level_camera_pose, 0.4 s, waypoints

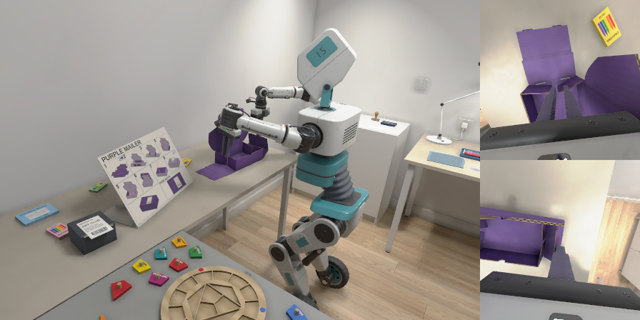R 137 614 1785, 0 100 0, 65 0 76, 0. L -52 660 1579, -11 99 11, -73 -15 67, 19. Base. Camera 734, 2 40 92, 100 -4 0
R534654696500600500565500576000 L487665645489599511427485567019 B500500500

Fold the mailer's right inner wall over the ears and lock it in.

R528654689500600500565500576054 L487668644491599509427487567020
